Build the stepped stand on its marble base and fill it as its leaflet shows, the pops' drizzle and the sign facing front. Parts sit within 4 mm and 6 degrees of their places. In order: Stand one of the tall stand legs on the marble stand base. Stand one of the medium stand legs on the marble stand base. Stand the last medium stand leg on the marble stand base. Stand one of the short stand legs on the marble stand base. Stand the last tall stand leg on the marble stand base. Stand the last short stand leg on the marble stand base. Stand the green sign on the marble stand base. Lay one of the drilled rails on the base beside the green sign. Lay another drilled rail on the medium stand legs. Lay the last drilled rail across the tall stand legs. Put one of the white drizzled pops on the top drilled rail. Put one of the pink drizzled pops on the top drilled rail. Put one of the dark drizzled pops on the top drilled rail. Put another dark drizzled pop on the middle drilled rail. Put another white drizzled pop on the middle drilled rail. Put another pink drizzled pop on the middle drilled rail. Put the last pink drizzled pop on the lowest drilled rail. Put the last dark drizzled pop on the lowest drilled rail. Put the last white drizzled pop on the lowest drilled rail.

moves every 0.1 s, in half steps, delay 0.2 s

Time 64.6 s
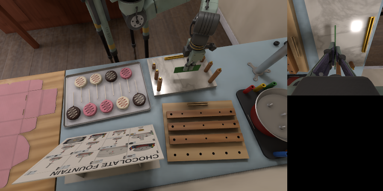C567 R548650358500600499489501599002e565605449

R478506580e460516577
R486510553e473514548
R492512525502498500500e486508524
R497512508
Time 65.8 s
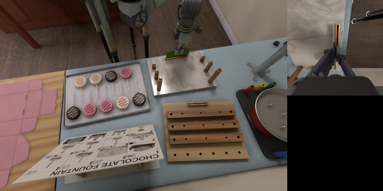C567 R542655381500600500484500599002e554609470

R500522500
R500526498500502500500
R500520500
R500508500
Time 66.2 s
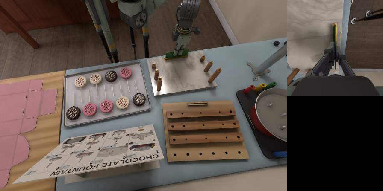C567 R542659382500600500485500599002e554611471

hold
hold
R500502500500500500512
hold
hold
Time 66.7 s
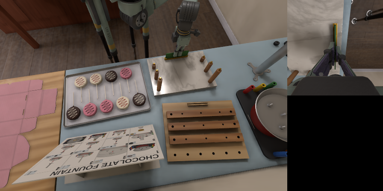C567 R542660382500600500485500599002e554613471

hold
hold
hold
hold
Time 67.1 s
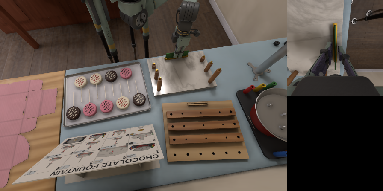C567 R542661382500600500485500599018e554613471

hold
R500476500e496480499
R500454498
R505438482
R508440461500502500500
R517450426502504500500e540454421
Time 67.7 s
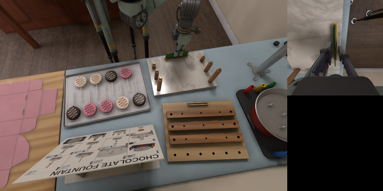C567 R542654382500600500485500599018e554608469

R523468396502506500526e548454394
R528486377500506500500e546462379
R531500373498506500500e540480379
R531508373e533490375
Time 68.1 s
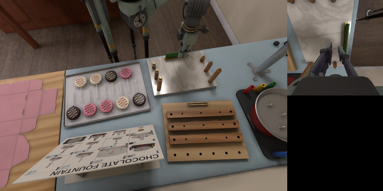C567 R545646368500600501488499599018e561601455

R529514373498504500500e526498380
R529516375498504498500e517502383
R529518375498504498500e509506384
R531520373498504498500e501510383
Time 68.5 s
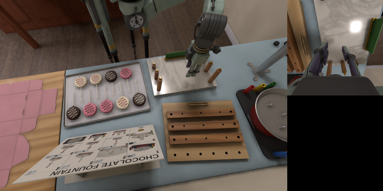C567 R552647338499600501492499600044e569598423

R531522373498506498500e495516384
R528522381e488518391
R526522391496504499500e483516398
R521522416
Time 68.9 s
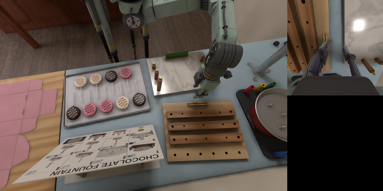C567 R558650312499600501495499600044e568601397

R515518440496502497500
R508512471
hold
hold
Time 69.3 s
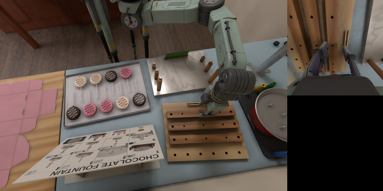C567 R561654296499600500497500600044e565603385

R500502500500500500500
hold
hold
R500522500
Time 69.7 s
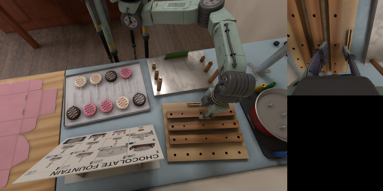C567 R562654295500600500497500600044e565604385

R500542500
R500552502
R500546500e505518505
R500530500
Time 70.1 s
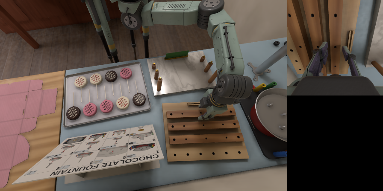C567 R562660295500600500497500600044e566607386

R500510500
hold
R500498500500500500460
R500500500500500500460
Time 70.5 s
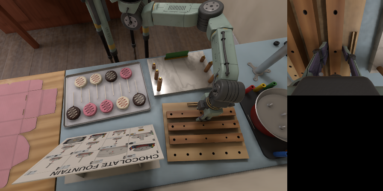C567 R562665295500600500497500600044e566609386

R500500500500500500460
R500500500500500500461
hold
hold
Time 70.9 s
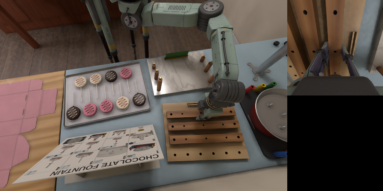C567 R562665296500600500497500600034e566609386

hold
hold
R500474500
R500444502
R497408510500498500500e491454509
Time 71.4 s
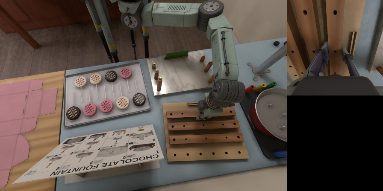C567 R562665296500600500497500600033e566608386

R493386521500496500500e488440514
R489382547500494500500e493438535
R483388572500494500500e499444561
R477414600502494500500e503452585
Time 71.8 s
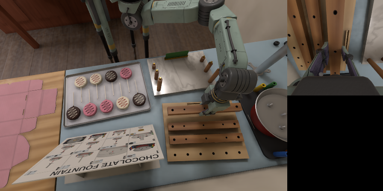C567 R561648298500600500495500600033e565600387

R473440615502494500500e507468602
R469466629502494502500e507480618
R468486635e504492626
R468502637504496503500e498504625
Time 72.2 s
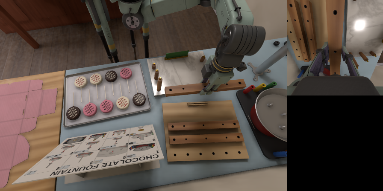C567 R556629320501600499490501600033e565590411

R466514636504496503500e491514626
R468528631502496502500e486526623
R469542627502496502500e482538623
R474564605502496502500e482550605
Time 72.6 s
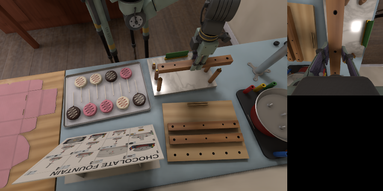C567 R549630348501600499488501599033e564592438

R480580582e483556584
R486578553e488546555
R493556521
R497536506
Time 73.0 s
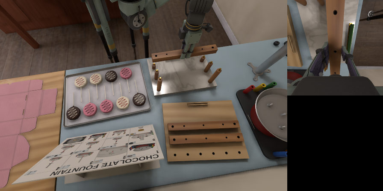C567 R544644369500600500485501599033e560603457

R500520502
R500506500
R500502500
R500500500
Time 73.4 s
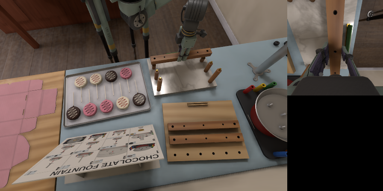C567 R543651370500600500486500599033e561605458

hold
hold
R500504500500498500500
R500510500
R498514500
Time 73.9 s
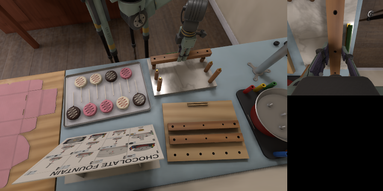C567 R543651370500600500485500599033e561606458

R498516500
R498524500
R498530500
R498522500
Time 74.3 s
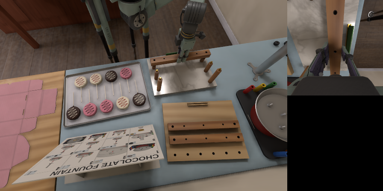C567 R543654370500600500485500599033e561608458

hold
hold
R500502500500500500510
hold
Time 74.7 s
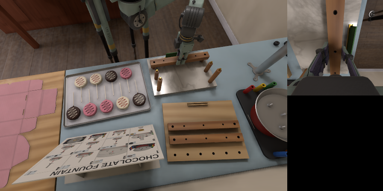C567 R543658370500600500485500599033e561609458

hold
hold
hold
hold
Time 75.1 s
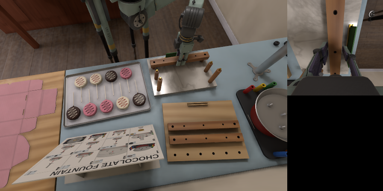C567 R543658370500600500485500599044e561609458

R500476500e496482499
R501452496e495468491
R505436479500502500500e504464472
R509438453500504500500e514462445
R519452416502506500500e525458411
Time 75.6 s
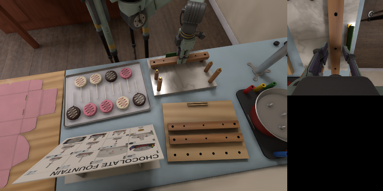C567 R543650368500600500485500599044e561604456

R525468388502506500500e531466389
R527484371500504500500e529478375
R528496369498504500500e520488376
R527504371498504498500e512494378
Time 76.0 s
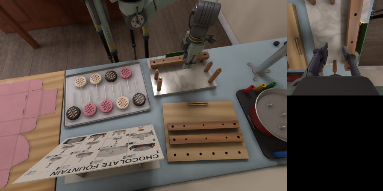C567 R547642350499600501488499599044e565598441

R527508371498504498500e504498379
R530512369498506498500e498508378
R529516371e489510383
R527520371498504500500e481514382
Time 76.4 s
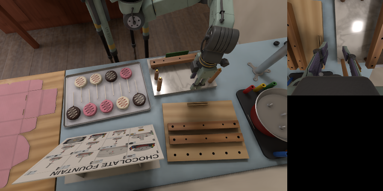C567 R554643320499600501492499600044e568597407

R527522373496504497500e475518385
R528528377496504497500e468524386
R525534388498504498500e463528397
R518540418e469526423
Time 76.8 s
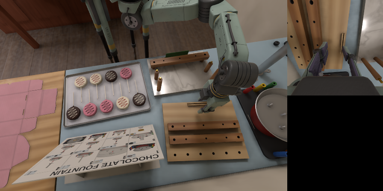C567 R559647293499600501495499600044e563600382

R512538449
R507524479496502497500
hold
R502502500
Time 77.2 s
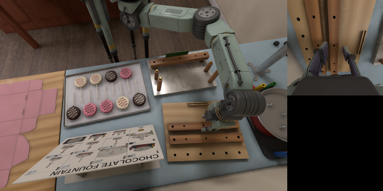C567 R562654281499600501497499600044e558605370

hold
R500504500
R500522500
R500542500
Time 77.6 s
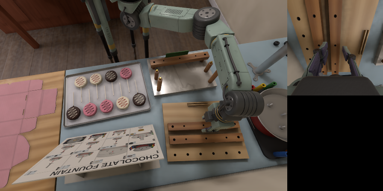C567 R562654281500600500497500600044e558605371

R500552500
R500548500
R500528502e504508503
R500510500
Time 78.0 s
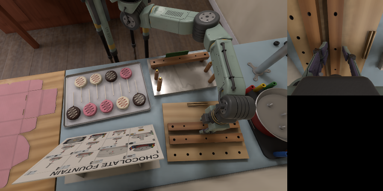C567 R562664281500600500497500600044e560610371

hold
R500500500500500500460
R500500500500500500460
R500500500500500500460
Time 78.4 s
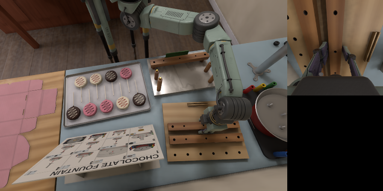C567 R562665281500600500497500600042e560610371

R500500500500500500463
hold
hold
hold
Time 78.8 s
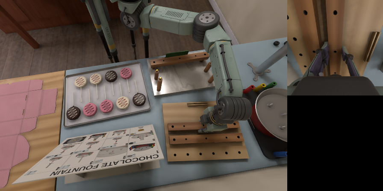C567 R562665281500600500497500600034e560610371

hold
R500474502
R499446508500498500500
R493416533500496500500e505456531
R487406563500496500500e516446557
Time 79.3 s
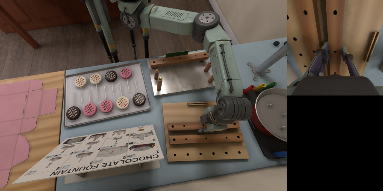C567 R562662281500600500497500600033e559608372

R480408592500494500500e524446584
R475418612502494500500e523450601
R472432621502494502500e522460610
R471440625502494502500e516468610
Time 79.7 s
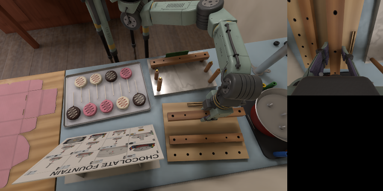C567 R559644296501600499493501600033e564597389

R470446631502494502500e509470617
R470454631504496503500e501474615
R470466633504496503500e497486617
R468482631502494502500e495500618
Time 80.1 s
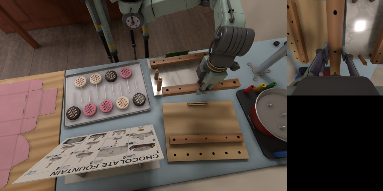C567 R553632322501600499489501599033e566591413

R472514617502494502500e494516610
R478542592e495528586
R488554555504498503500e500532555
R494552525e504526527
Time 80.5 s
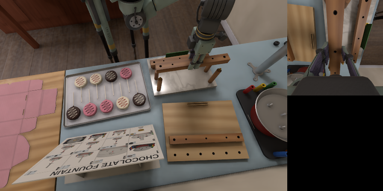C567 R547631348501600499485501599033e565593436

R499538508
R500522502
hold
hold
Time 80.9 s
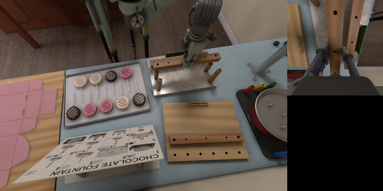C567 R546640353500600500485500599033e566597439

hold
R500504500
R500510500
R498514500
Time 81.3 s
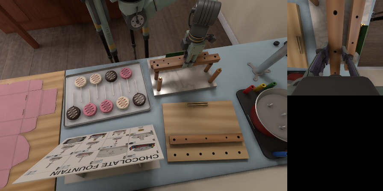C567 R546641353500600500485500599033e566598439

R498516500
R498524500
R498530500
R498522500
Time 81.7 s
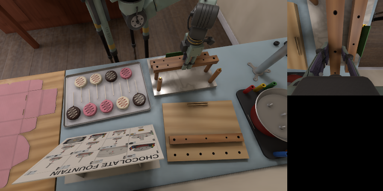C567 R546645353500600500485500599033e566600439

R500506500498500500500
hold
hold
R498504498500500500510
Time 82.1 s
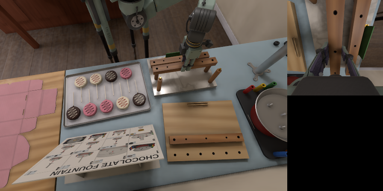C567 R546648353500600500485500599033e567601440

hold
hold
hold
hold
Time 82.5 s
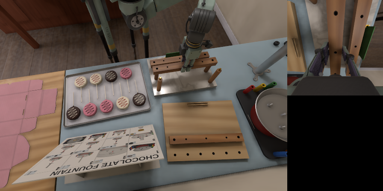C567 R545648352500600500485500599043e567602439

hold
R500476502e493482503
R502450498e491470495
R506436477500502500500e496468471
R510440449500504500500e500466443
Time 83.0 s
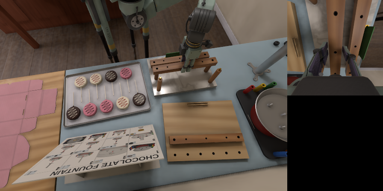C567 R545645353500600500485500599044e566598440

R517454414502504500500e505468412
R523472386500506500500e507478388
R525492370500506500500e504490377
R526504366498504498500e496496376
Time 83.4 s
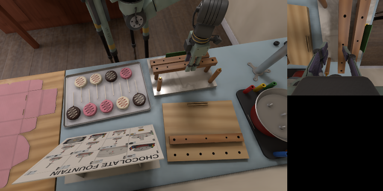C567 R548634340499600500487500599044e567592423

R526512366498504498500e490504377
R528516367498504498500e482512376
R528522367498504498500e476520379
R528526369498504498500e465522380
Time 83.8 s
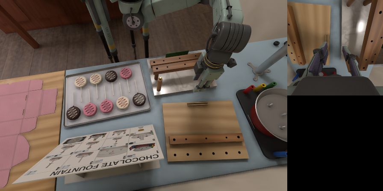C567 R553634316499600501491499600044e566592403

R525532370496506497500e457526380
R525542372e447532381
R523554384496504497500e442536388
R521562400498504498500
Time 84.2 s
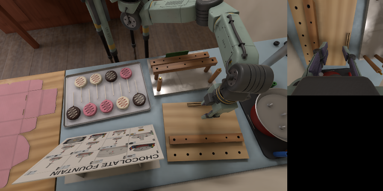C567 R559640285499600501494499600044e555599370

R514562435
R507554467
R506532489
hold
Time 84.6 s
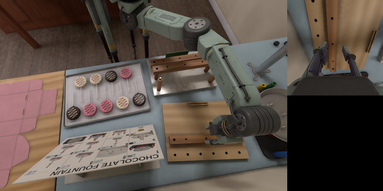C567 R562652267499600501496499600044e545606354

hold
hold
R500522500
R500544500
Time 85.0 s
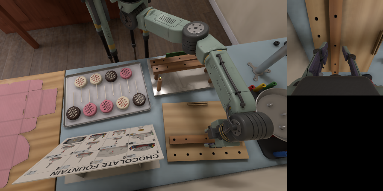C567 R562654266500600500496500600044e546607354

R502554500
R502546500e509514507
R500528500e505508505
hold
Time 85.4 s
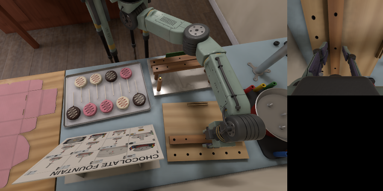C567 R563663266500600500496500600044e548611355

hold
R500500500500502500460
R500500500500502500460
R500500500500500500460
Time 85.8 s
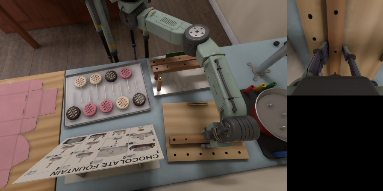C567 R563665266500600500496500600044e548612355

R500500500500498500463
hold
hold
hold
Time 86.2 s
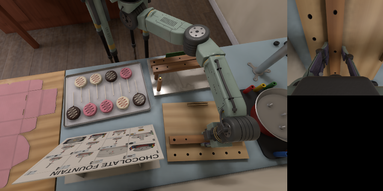C567 R563665266500600500496500600034e548612355

hold
R500474502
R497444508
R493418535500498500500
